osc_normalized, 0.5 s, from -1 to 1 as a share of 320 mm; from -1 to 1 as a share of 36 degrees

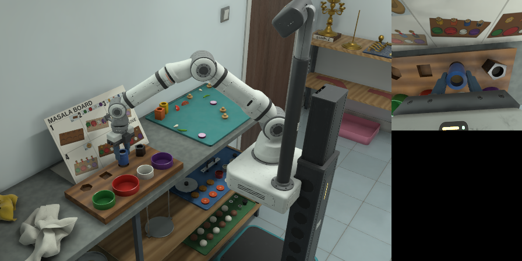R 532 430 84, 0 0 -100, 0 -100 0, 44. Base. Camera -558 1334 1043, 52 -68 -52, -79 -61 1

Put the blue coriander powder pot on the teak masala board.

[0.001, 0.001, -0.024, 0.000, 0.000, 0.000, 0.36, 0.000, 0.000, 0.000]
